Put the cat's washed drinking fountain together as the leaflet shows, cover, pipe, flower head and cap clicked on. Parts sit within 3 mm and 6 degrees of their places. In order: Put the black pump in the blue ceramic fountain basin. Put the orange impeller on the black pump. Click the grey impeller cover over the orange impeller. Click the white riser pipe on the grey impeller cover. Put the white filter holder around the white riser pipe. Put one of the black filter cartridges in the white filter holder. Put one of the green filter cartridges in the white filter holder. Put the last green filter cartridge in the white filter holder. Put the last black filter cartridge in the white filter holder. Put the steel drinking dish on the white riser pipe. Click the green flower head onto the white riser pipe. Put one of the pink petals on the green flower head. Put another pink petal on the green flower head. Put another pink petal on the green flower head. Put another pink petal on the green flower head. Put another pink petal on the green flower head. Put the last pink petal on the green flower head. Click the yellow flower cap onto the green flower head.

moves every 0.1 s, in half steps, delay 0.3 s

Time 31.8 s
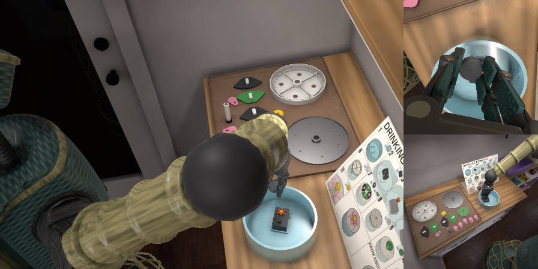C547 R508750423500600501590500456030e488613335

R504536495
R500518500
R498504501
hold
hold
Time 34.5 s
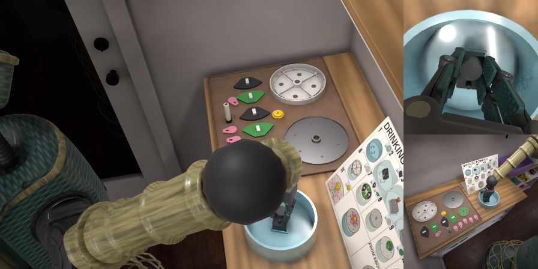C547 R511767415501600500590500457030e495618338

R500522500
R500512500e506508498
R500502500e503506493
R500492500
R498490501
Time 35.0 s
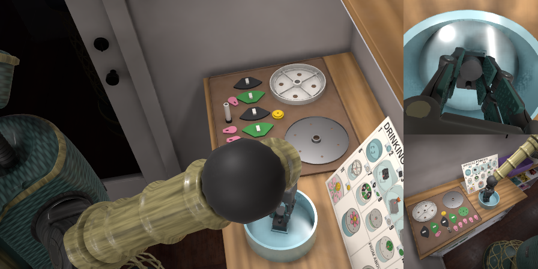C547 R511767415501600501590500457030e494618338

hold
hold
hold
R500504500
R500508500500500500511
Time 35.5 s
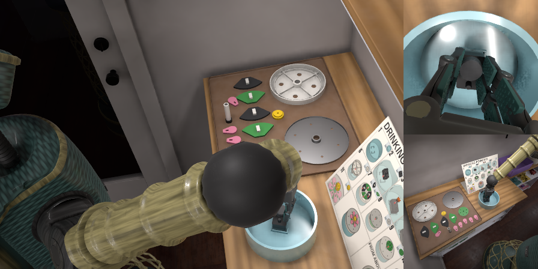C547 R510766415500600500590500457030e494618337

hold
hold
R498500501
R498498501
R500486500
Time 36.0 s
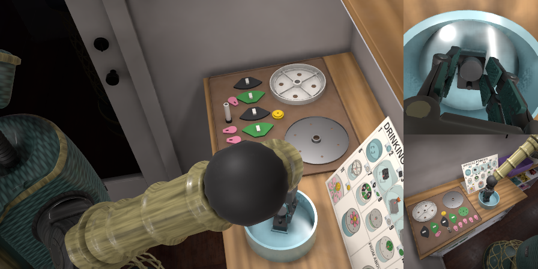C547 R511767415500600500590500457041e494618337

R498466501
R496438508e474482464
R492416517e469478463
R484420544e474472498
R474440573498500501497e486472540
R467468596498502501500e499478578
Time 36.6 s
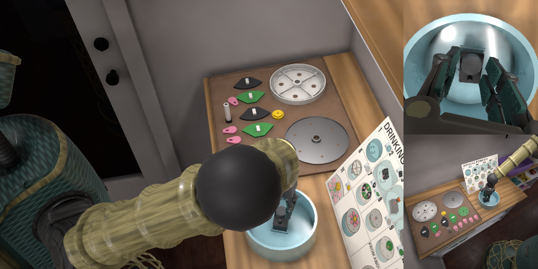C547 R510759416500600500590500457041e491616333

R465490602500502500496e506484597
R461500605e507488605
R461500605501502502500e506492607
R461500605e501496603
R462502606503502501500e498498602
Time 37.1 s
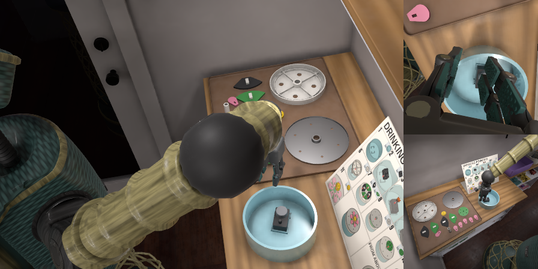C547 R504746435501600500590499456037e488609346

R462502606503504501497e494502600
R462500606e492506596
R462502606e491510595
R464502605502502499500e488512594
R464500605e486514591
